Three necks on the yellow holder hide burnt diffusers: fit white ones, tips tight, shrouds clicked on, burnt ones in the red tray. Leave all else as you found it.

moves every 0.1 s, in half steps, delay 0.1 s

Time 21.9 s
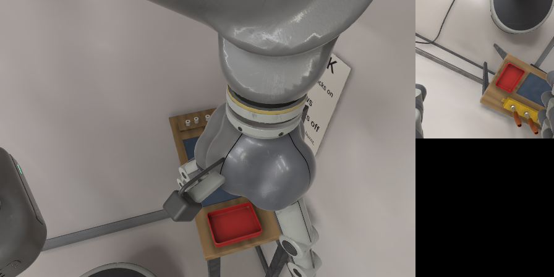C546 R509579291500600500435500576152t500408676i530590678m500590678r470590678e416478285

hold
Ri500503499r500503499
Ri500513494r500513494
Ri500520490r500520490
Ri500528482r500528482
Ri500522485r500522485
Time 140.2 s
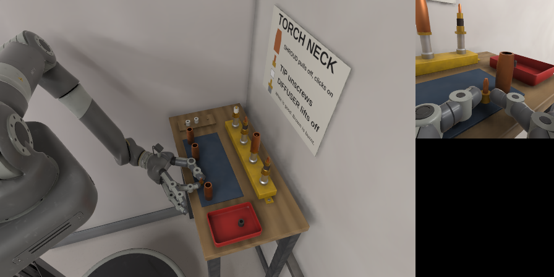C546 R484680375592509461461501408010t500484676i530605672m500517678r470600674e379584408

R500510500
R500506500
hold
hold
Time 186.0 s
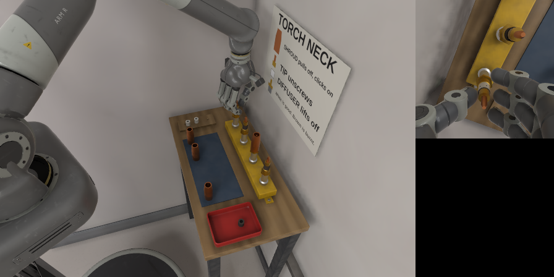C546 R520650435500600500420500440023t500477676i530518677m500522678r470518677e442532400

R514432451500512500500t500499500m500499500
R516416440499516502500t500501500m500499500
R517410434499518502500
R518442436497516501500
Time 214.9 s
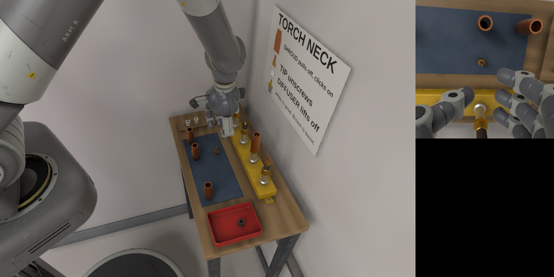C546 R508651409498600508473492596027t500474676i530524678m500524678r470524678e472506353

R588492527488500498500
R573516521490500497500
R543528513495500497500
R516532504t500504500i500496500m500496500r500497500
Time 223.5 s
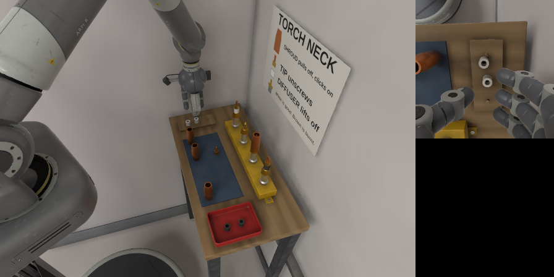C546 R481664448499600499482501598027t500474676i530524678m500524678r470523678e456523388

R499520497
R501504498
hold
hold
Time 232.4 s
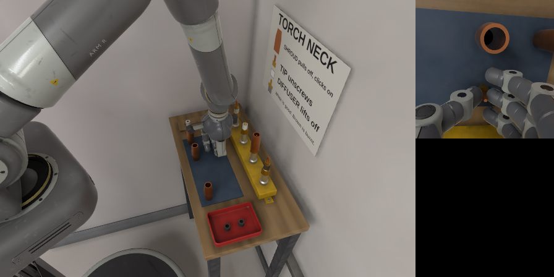C546 R501677407497599510473490596004t500485676i530509677m500512679r470509678e479520362

Rm500491497
R500496500t500507497
R500480500
R502458501500498500500
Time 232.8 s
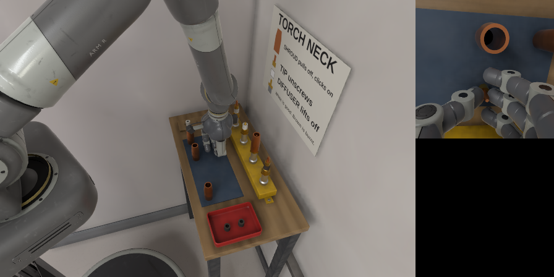C546 R501677407497599510473490596003t500487675i530506676m500513679r470506676e479520362

R508430502500486500500
R519410504500472500500
R534410510500452500500
R546422512501434503500
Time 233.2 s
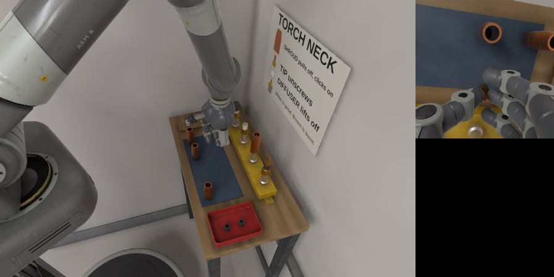C546 R503663408496599510463490592003t500487675i530506676m500513679r470506676e476511356

R554440514501426503500
R556454515499424502500e523518479
R551462515500424500500e521522491
R550464517500426500500m500489496
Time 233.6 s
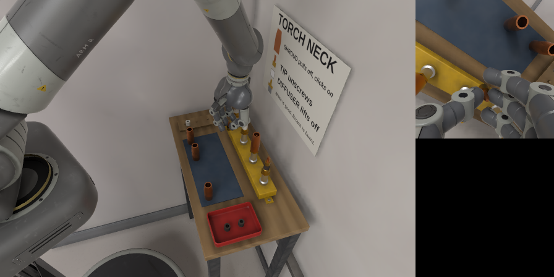C546 R514648411491599506421489560003t500487675i530506676m500513679r470506676e480511347

R548468513500430500500
R544474511500436500500
R530494508500456500500
R515512506500476500500
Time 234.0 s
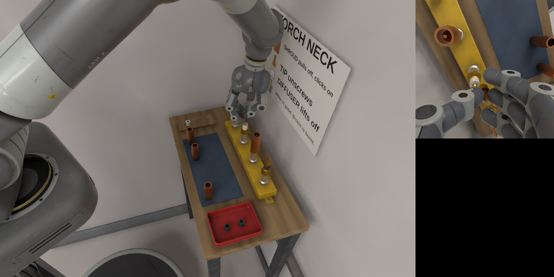C546 R524641414489599501401489511003t500487675i530506676m500513679r470506676e484517347

R505514503500490500500
hold
hold
hold
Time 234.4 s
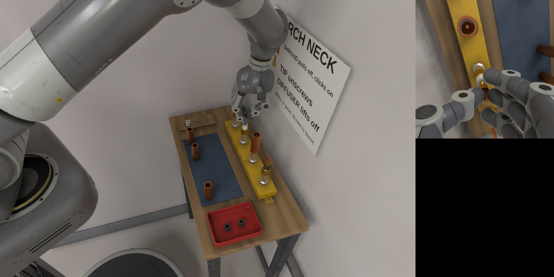C546 R526643415488599500401488500003t500487675i530506676m500513679r470506676e486520348

R501506498
R501510498
R501510498
R500506500
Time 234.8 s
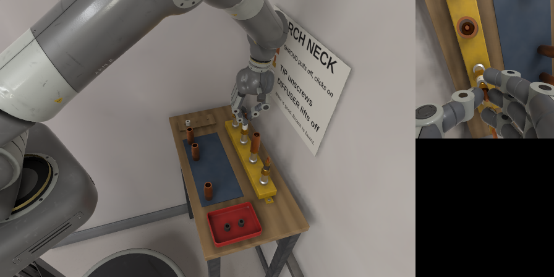C546 R526644414488599500401488500003t500487675i530506676m500513679r470506676e487520348

R500506500
R500508500
R500508500
R500506500
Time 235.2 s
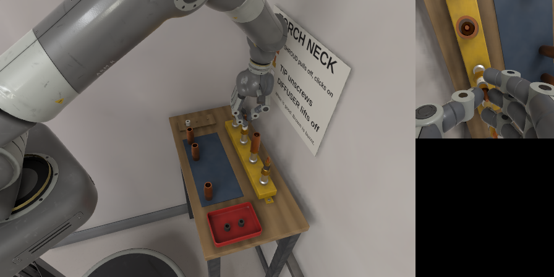C546 R526646414489599500401489500003t500487675i530506676m500513679r470506676e487521348

R500504500
hold
hold
R498502499499540497500e477480524
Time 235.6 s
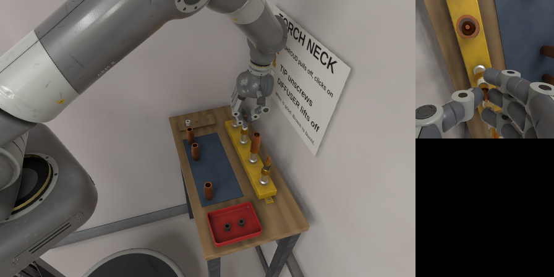C546 R526647414489599500401489500003t500487676i530506676m500513679r470506676e487522348

R498502499498582495500
R497500501497596494500
R497500501497598494500
R497502501496598495500
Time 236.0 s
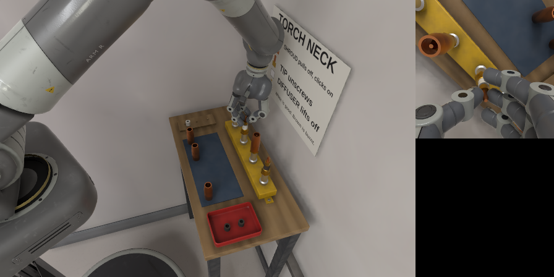C546 R526647414493600503417492555003t500487676i530506676m500513679r470506676e482517352

R497500501496598495500
R499500502493600496500
R499502502492604498500e461494552
R499502502492610498500
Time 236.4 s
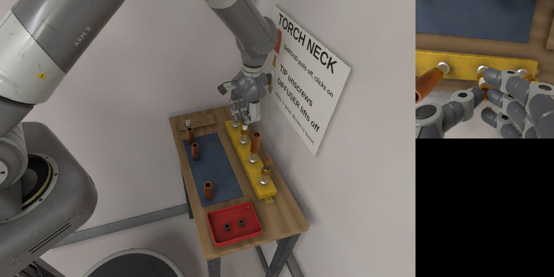C546 R526647414499600502479497598003t500486676i530506676m500513679r470506676e475513359

R499502502494612499500
R500502500497614501500
R500502500500616500500
R500502500498616499500
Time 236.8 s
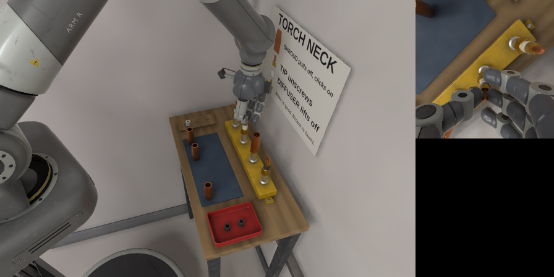C546 R526647414499600500562500579003t500486676i530506676m500512679r470506676e467512369

R500502500498616499500
R500502500500616500500
R500502500500616500500
R500502500500616500500
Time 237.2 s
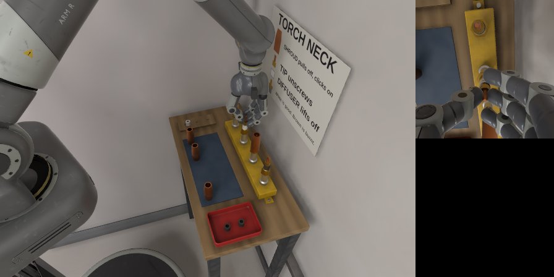C546 R526647414500600500600500501003t500486676i530506676m500512679r470506676e461514376

R500502500498616499500
R500502500497616501500
R500502500500616500500
R500502500500616500500
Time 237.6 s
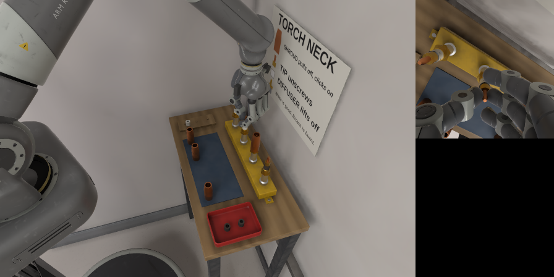C546 R526647414500600499563500422003t500486676i530506676m500512679r470506676e454517385

R500502500500616500500
R500502500500614500500
R498502499500614500500
R500502500498616499500
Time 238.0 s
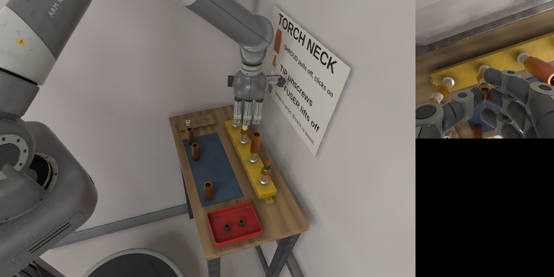C546 R526647414499600500490500401003t500486676i530506676m500512679r470506676e448522392

R500502500498614499500
R500502500500610500500
R500502500500576500500
R500502500500532500500
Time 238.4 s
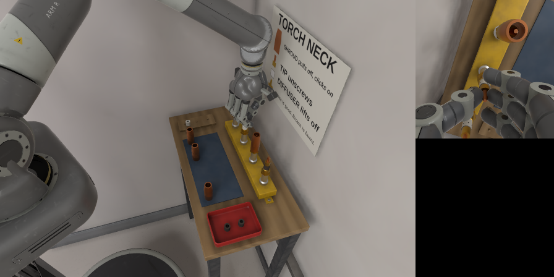C546 R526647414499600500413499450003t500486676i530506676m500512679r470506676e441530399

hold
hold
R500502500500496500500t500505498m500493497
R500502500500488500500t500501500m500498500
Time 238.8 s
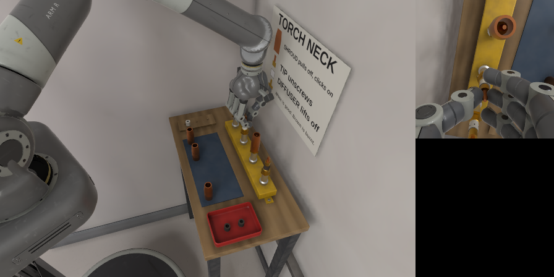C546 R526647414499600500410499457003t500486676i530506676m500512679r470506676e440532401

R500502500500450500500t500499500i500501500m500501500r500501500
R500504500500408500500t500497500i500503500m500503500r500503500
R500506500500388500500t500496500i500504500m500504500r500505500
R500504500502384501500t500494500i500507501m500506500r500508501
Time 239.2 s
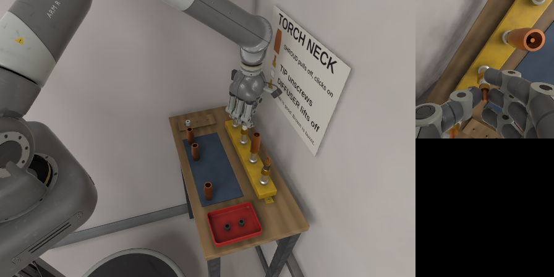C546 R526647414499600499432499427006t500484676i530507676m500514679r470507676e443528398

R500502500502384501500t500489499i500512501m500510499r500512501
R501502498502384501500t500492500i500512502m500509499r500511502
R500502500502384501500t500495500i500509501m500505499r500508501
R500502500500384500500t500499500m500501500
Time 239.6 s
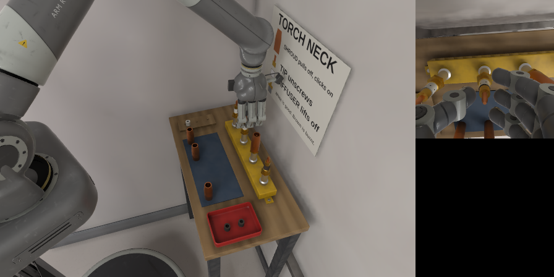C546 R526648414499600499526500403025t500475676i530519678m500524678r470519678e450521390

R500500500500386500500m500498500r500502500
R498502499502386501500i500501500
R500502500502384501500r500501500
R501502498500384500500e527490469
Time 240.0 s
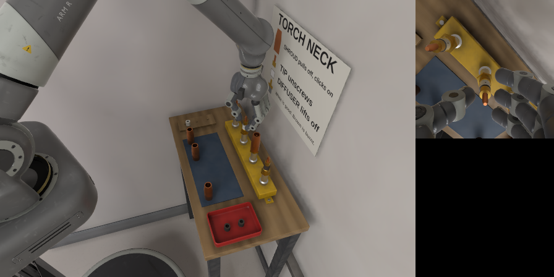C546 R526649414500600499586500450025t500475676i530522678m500523678r470522678e457517382

R500502500500384500500
R497502501501386503500
R500502500501386503500
R503502499500384500500
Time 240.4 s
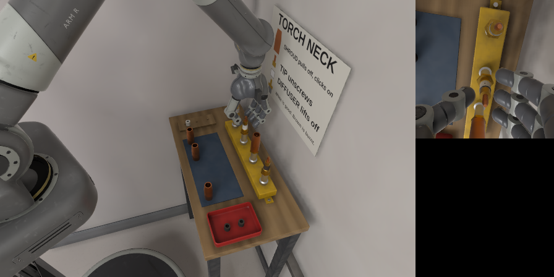C546 R526649414500600500589501546024t500475676i530522678m500523678r470522678e463515375

R500502500500384500500
R498502499501384503500
R501502498501384503500
R503502499500386500500
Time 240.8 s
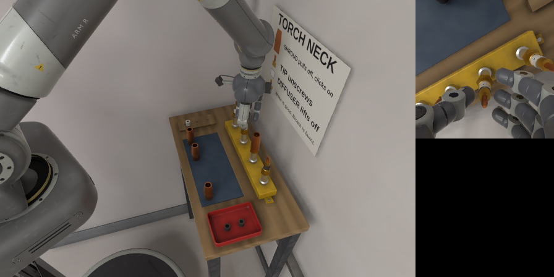C546 R526650414499600499518501598024t500475676i530522678m500523678r470522678e470514367

R500504500500388500500
R497504501502388501500t500502500i500498500m500498500r500498500
R500502500502390501500t500505500i500495500m500495500r500495500
R501500498500390500500
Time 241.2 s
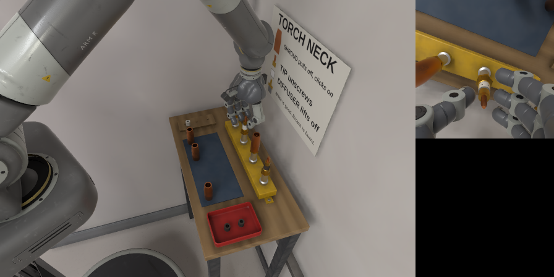C546 R526650414500600500437500577023t500476676i530522678m500522678r470522678e476515360

R500500500500390500500t500505500i500495500m500495500r500495500
R499500502500392500500t500505500i500495500m500495500r500495500
R500500500500420500500t500505500i500495500m500495500r500495500
R501500498499464502500t500501500i500500499m500499500r500500499
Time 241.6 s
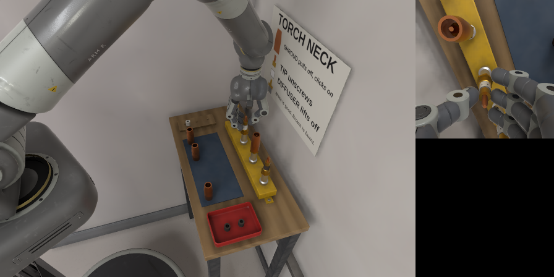C546 R526650414500600500400500507013t500481676i530516678m500517678r470516678e481517354

R500500500500518500500t500503498i500500499m500498498r500500499
R500502500500570500500t500507497i500499499m500496498r500499499
R498500499500600500500t500508496i500497499m500495497r500497499
R498500499500610500500t500508497m500494498
